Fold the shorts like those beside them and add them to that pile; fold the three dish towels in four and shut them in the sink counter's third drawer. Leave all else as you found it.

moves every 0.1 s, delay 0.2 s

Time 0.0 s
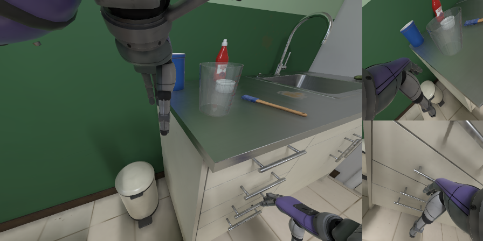C531 R574620291500600500487500599096t515488623i521606624m504606625r487607622e607578198 L490530307500600500513500401096t515512623i521394624m504394625r487393622e420499275 E492531

hold
E492498
E470492
E439483
E405474
E376466
E356461
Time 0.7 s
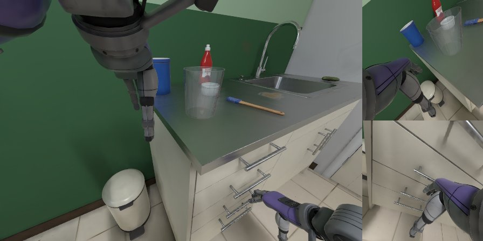C527 R556621308500600500461500592096t515488623i521606624m504606625r487607622e612579227 L470531302500600500539500408096t515512623i521394624m504394625r487393622e411501253 E477527

E347458
E349459
E363462
E388469
E421478
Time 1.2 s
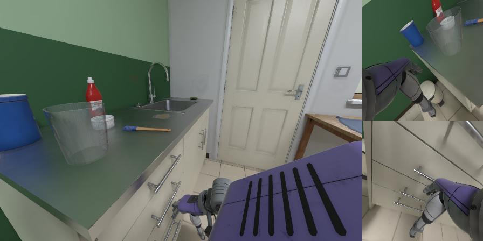C515 R484626325500600500408500539096t515488623i521606624m504606625r487607622e581584306 L427536261500600500592500461096t515512623i521394624m504394625r487393622e419505184 E433515

hold
hold
hold
hold
hold
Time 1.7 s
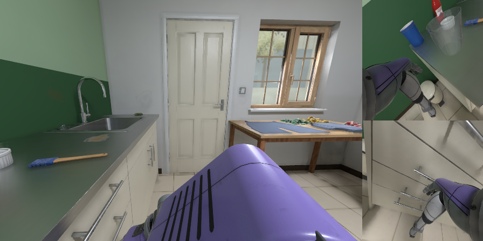C511 R464627320500600500402500519096t515488623i521606624m504606625r487607622e563585322 L422537245500600500598500481096t515512623i521394624m504394625r487393622e430507169 E420511

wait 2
E503500
E513500
E532500
E556500
E580500
E604500
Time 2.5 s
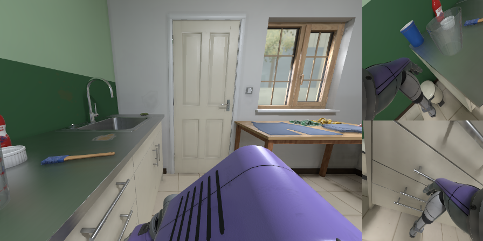C511 R474627323500600500404500529096t515488623i521606624m504606625r487607622e572585315 L425537253500600500596500471096t515512623i521394624m504394625r487393622e424507177 E427511

E625500
E643500
E660500
E671500
E680500
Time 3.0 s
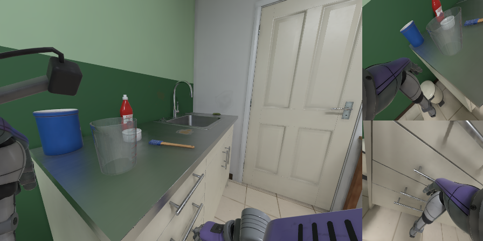C511 R538627318500600500443500582096t515488623i521606624m504606625r487607622e610585251 L455537294500600500557500418096t515512623i521394624m504394625r487393622e408507234 E465511

E685500
E686500
E682500
E676500
E666500
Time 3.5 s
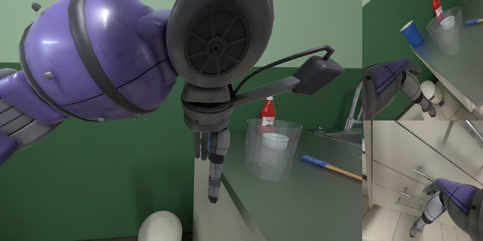C511 R595627247500600500535500594096t515488623i521606624m504606625r487607622e579585150 L528537301500600500465500406096t515512623i521394624m504394625r487393622e451507307 E520511

E651500
E632500
E612500
E590500
E565500
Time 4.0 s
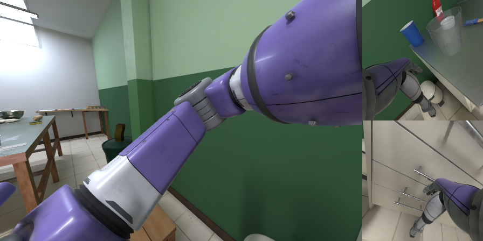C511 R578627173500600500592500540096t515488623i521606624m504606625r487607622e498585116 L571537258500600500408500460096t515512623i521394624m504394625r487393622e521507317 E566511

E539500
hold
hold
hold
hold
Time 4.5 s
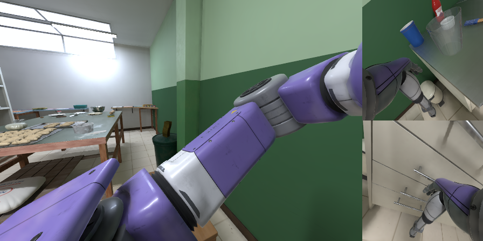C511 R563627156500600500598500518096t515488623i521606624m504606625r487607622e472585119 L576537241500600500402500482096t515512623i521394624m504394625r487393622e541507309 E579511

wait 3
E493500
E478501
E456502
E432503
E408503
E385504
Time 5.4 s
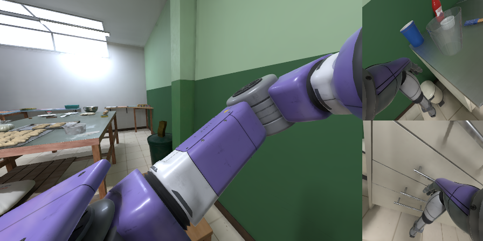C512 R571627163500600500596500528096t515488623i521606624m504606625r487607622e484585117 L574537249500600500404500472096t515512623i521394624m504394625r487393622e532507313 E573512

E366505
E347505
E334506
E323506
E317507
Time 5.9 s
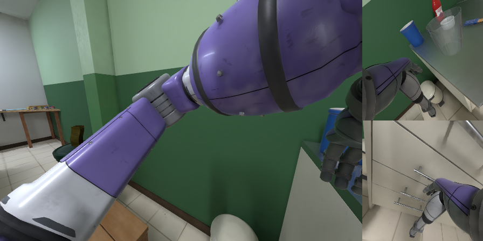C513 R596626221500600500559500581096t515488623i521606624m504606625r487607622e556584131 L546536291500600500441500419096t515512623i521394624m504394625r487393622e474506316 E536513

E315506
E315506
E320506
E329506
E342506
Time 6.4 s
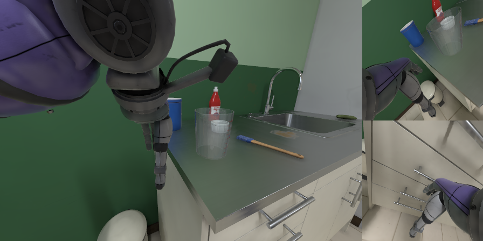C515 R559626305500600500465500594096t515488623i521606624m504606625r487607622e612584222 L473536303500600500535500406096t515512623i521394624m504394625r487393622e412505256 E479515

E357505
E375505
E398504
E421503
E448502
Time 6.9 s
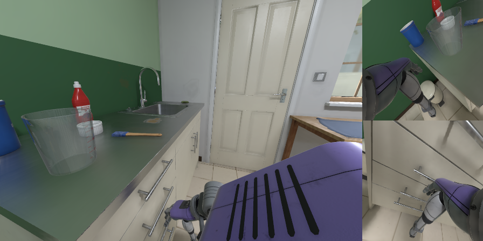C517 R487625326500600500409500541096t515488623i521606624m504606625r487607622e583583304 L428535263500600500591500459096t515512623i521394624m504394625r487393622e418505186 E434517

hold
hold
hold
hold
hold
